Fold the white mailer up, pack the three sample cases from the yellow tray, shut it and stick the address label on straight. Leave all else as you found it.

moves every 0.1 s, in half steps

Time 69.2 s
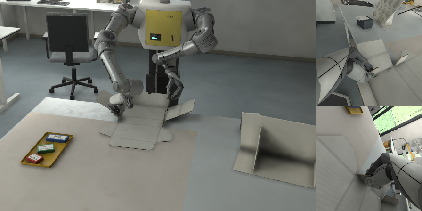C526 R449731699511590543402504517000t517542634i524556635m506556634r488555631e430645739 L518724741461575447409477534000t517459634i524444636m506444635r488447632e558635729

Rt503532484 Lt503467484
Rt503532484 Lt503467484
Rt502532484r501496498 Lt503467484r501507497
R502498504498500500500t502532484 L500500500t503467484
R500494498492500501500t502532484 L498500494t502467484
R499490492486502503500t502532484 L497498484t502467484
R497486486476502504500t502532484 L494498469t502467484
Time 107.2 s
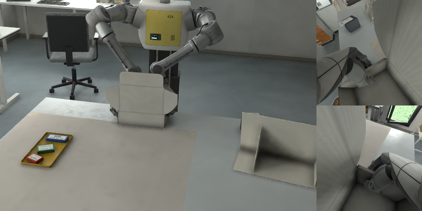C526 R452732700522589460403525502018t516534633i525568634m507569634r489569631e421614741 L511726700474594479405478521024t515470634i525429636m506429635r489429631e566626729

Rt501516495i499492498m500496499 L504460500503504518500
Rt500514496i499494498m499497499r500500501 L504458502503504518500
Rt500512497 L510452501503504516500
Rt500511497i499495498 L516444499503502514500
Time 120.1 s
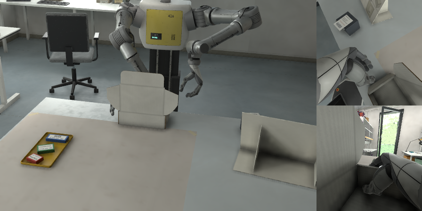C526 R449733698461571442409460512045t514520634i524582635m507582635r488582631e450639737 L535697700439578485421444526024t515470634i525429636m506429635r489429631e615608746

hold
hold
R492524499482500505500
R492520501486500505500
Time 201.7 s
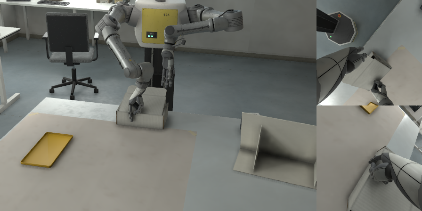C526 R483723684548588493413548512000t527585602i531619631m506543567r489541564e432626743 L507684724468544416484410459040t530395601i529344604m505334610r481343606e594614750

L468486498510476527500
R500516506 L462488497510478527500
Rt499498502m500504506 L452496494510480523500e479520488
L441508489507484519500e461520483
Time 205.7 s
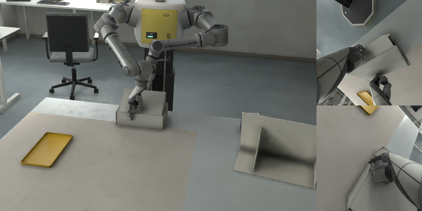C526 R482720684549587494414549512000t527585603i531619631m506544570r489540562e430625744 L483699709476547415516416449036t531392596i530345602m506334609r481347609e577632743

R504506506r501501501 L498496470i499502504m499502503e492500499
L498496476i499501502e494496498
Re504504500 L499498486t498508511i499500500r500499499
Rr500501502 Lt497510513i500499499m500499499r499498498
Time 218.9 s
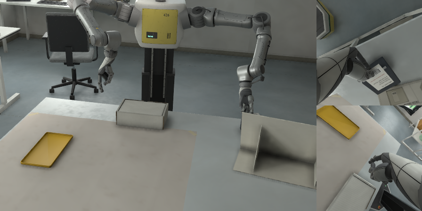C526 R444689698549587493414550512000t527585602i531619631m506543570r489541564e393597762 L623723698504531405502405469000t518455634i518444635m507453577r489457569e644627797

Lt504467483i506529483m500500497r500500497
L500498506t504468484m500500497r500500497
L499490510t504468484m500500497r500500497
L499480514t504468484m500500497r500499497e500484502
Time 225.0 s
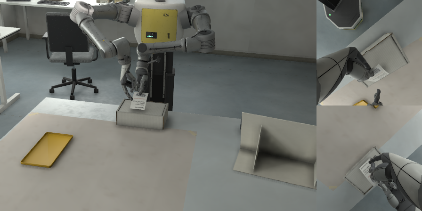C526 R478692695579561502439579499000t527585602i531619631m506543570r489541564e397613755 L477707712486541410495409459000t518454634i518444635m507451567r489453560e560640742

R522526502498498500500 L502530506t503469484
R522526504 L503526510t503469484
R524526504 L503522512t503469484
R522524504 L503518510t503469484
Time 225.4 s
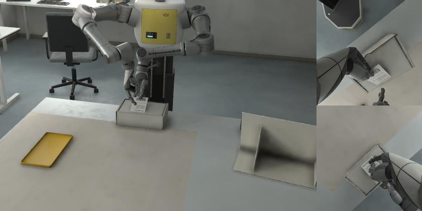C526 R482698695579561502439579498000t527585602i531619631m506543570r489541564e401616752 L478713713486541410495409459000t518454634i518444635m507451567r489453560e560644743

R516522503 L502512506t503469484
R506520502 Lt503469484
R502518504 Lt503469484
R502518504 Lt503469484
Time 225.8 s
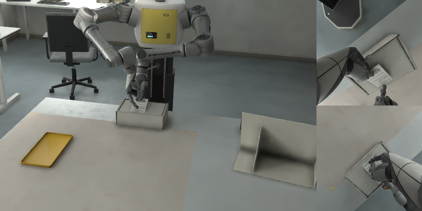C526 R484703695579561502439579498000t527585602i531619631m506543570r489541564e402619751 L478715714486541410496409459000t518454634i518444635m507451567r489453560e559646743

R502518504 Lt503469484
R502516502 Lt503469484i506530482
R502510502 Lt503469484
Lt503469484
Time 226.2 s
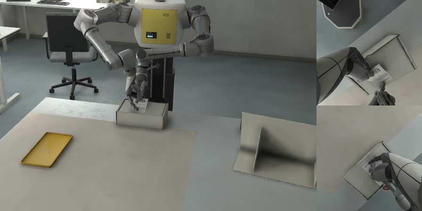C526 R483706695579562502438579498000t527585602i530616632m506543570r489541564e403621751 L477715714486541410495409459000t518454634i518444635m507451567r489453560e559645743

Ri501503499 Lt503469484
Ri501504498 Lt503469484
Ri501505498 Lt502476489i504523488
Lt500492497i501508497
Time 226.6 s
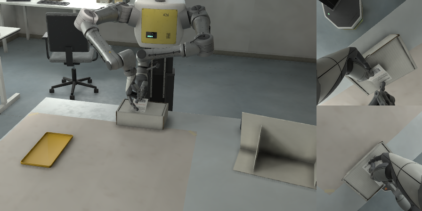C526 R483706695578562502438578498000t527585602i530616632m506543570r489541564e403621751 L478715714486541410495409459000t518454634i518444635m507451567r489453560e559646743

Lt500501500i500499500
Ri502505498
Ri502506498 Li500499500
Lt500501500i500499500
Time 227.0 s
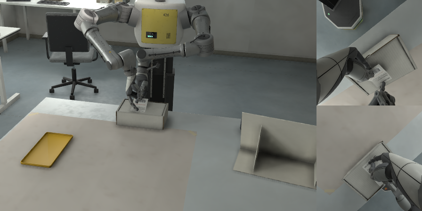C526 R483706695578562502438578497000t527585602i531616632m506543570r489541564e403621751 L478715714486541410495409459000t517456634i518442635m507451567r489453560e559646743

Lt500503500i500497500
Ri502507497 Lt499508500i499493500m500502503r500501503
Ri502508497 Li498491500m500501503r500501506
Li498491500m500501508
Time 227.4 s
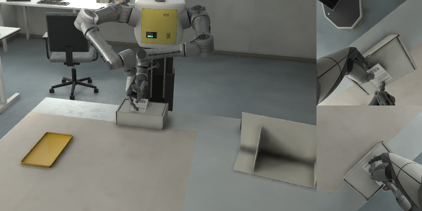C526 R484706695578562502438578498000t527585602i531616632m506543570r489541564e403621751 L478715714486541410495409459002t516462634i518436635m507452570r489454563e559646743

Ri502508497 L502498502i498493500m500500504r500501506
Ri502508497 Lm500503505r500502505
Ri502509496 Lm500501504r500502504
Lm500501504
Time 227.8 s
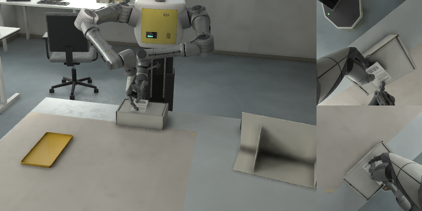C526 R484706695578562502438578498000t527585602i531617632m506543570r489541564e403621751 L478715714486541410495409459005t516464634i516431635m507454576r489456570e560645743

Ri503509496 Li499499501r500500501
Ri503509496 Li499500501m500499502r500500501
L502498506
Ri503510496 L503496514i500502500m500499502
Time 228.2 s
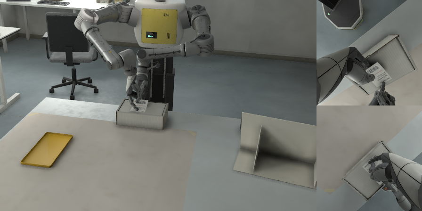C526 R484706695578562502438578498000t527585602i531617631m506543570r489541564e403621751 L478715714486541410495409459006t516464634i516430636m507454579r489456571e560645743

L506496525
L511494535i500503499e506492498
L521490540i500503499
Ri505512495 L537484535
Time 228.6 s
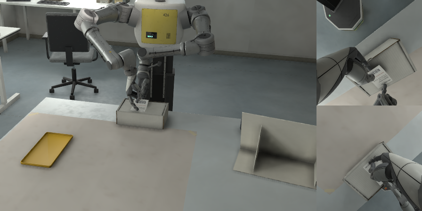C526 R484706695578562502438578498000t527585602i530617632m506543570r489541564e403621751 L480714720485541410496409460005t516464634i516433635m507453580r489456571e561644743

R500504500 L558480525500504500500i500502500
L578474508500510500500
R501506508i504512494 L591470491500518500500
R504506526e496494502 L596466479500524500500e620454525
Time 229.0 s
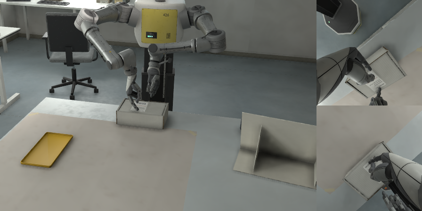C526 R484706695578562502438579498000t527585602i532618632m506543570r489541564e403621751 L495709722479541411493409460004t516464634i517434636m507453580r489456571e578639744

R506506547 L596464473500526500500e626446536
R508508557i501511495 L596464471500526500500e623446546
R505508561 L596464471500526500500e618450557
R505508561i496508496 L596462471498528500500e613450567
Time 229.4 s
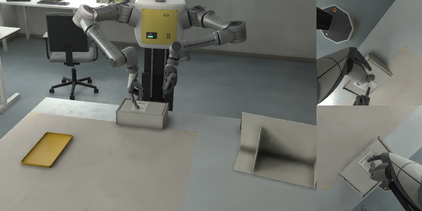C526 R485706704578562501438578496000t527585602i540621630m506543570r489541564e400616753 L514702716462541417485409462004t516464634i517434635m507453580r489456571e604627754

R508508559506500498500i494508497 L582468476498524500500e590458561
R507510561i492507497 L545482487
R507510561i491507498
R506510559i491505498 L496500500500500500500
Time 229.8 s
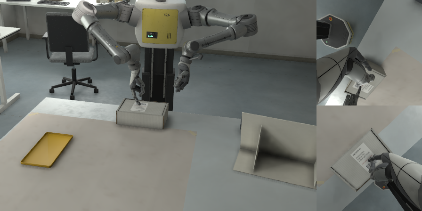C526 R487706716578563501437578496000t527585602i537623629m506543570r489541564e399612754 L525697713453540421481409464004t516464634i517434635m507453580r489456571e616622762

R503508540i492504499
R498508502i492503499
R494506467i491503499
R492504451i494503499
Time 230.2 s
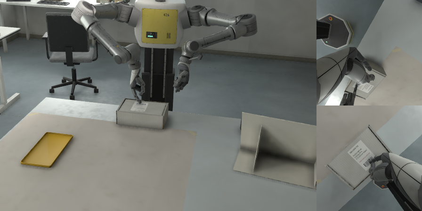C526 R487707717578563502437578497000t527585602i526620631m506543570r489541564e399612754 L525697713453540421481408464004t516464634i517434635m507453580r489456571e616622762

R492502445i497504498
R490502443i500504498
R490502445i503505498
R492500447i505506498
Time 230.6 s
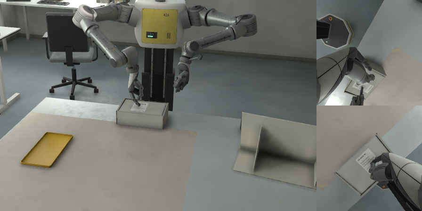C526 R485706705578562503438578498000t527585602i522617631m506543570r489541564e401617752 L525698713453540421481409464004t516464634i517434635m507453580r489456571e616622762

R492500447i506506498
R490500445i506506498
R492496453i506506498
R496486476i506506497
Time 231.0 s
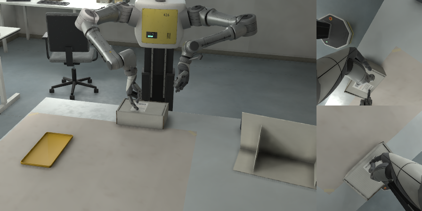C526 R484706694578562503438578499000t527585602i527619631m506543570r489541564e404621751 L525697713453540421481409464004t516464634i517434635m507453580r489456571e616622762

R490470499i506505498
R471454516i504500500e473468516
R446444526i501496502
R425446534i499495502
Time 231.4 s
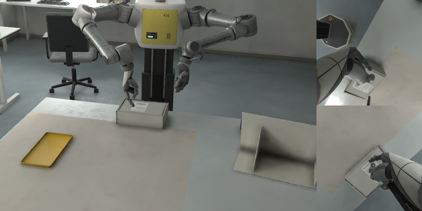C526 R478698695578562502438578498000t527585602i533622630m506543570r489541564e398615754 L525698713453540421481409464004t516464634i517434635m507453580r489456571e616622762

R411450537
R407452537
R407450535
R407450535
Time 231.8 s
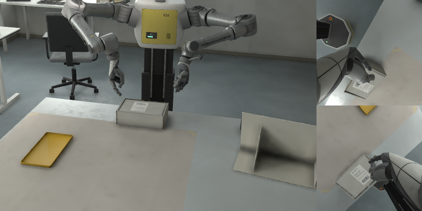C526 R459688703579562502438579498000t527585602i532619631m506543570r489541564e382608766 L525697713453540421481409464004t516464634i517434635m507453580r489456571e616622762

R421458532e450478550
R456476521
hold
hold
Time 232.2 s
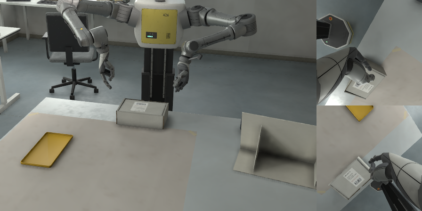C526 R448682707579562502438579498000t527585602i532619631m506543570r489541564e375605773 L525697713453540421481408464004t516464634i517434635m507453580r489456571e616622762

hold
hold
hold
R498496504
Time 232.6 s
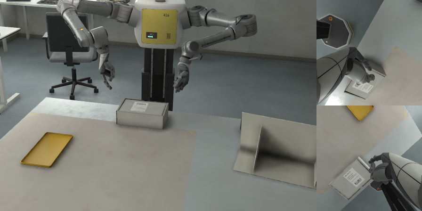C526 R449682707579562502438579498000t527585602i532619631m506543570r489541564e375605773 L525698713453540421481409464004t516464634i517434635m507453580r489456571e616622762

L500498504
R500498502
hold
hold
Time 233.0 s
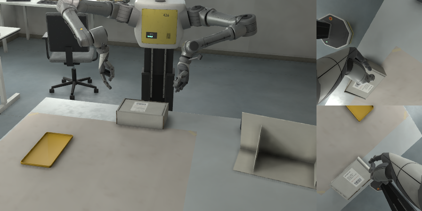C526 R448682707579562502438579498000t527585602i532619631m506543570r489541564e375605773 L525698713453540421481409464004t516464634i517434635m507453580r489456571e616622762

hold
hold
hold
hold
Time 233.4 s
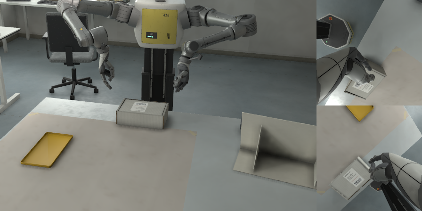C526 R448682707579562502438579498000t527585602i532619631m506543570r489541564e375605773 L525697713453540421481409464004t516464634i517434635m507453580r489456571e616622762

done
